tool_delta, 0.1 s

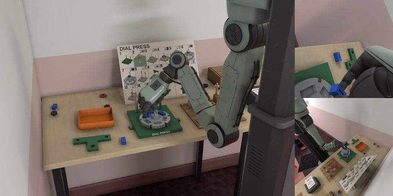R -9 721 1222, -26 92 27, -72 0 -69, 4, tips 20 39 148, 22 71 150, 8 54 76, -13 52 67. Base. Camera 1588, -1 47 88, 100 1 0

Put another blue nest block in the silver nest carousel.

R501500500501501500496t502514496i502486495m500500500r500500500 B500500500
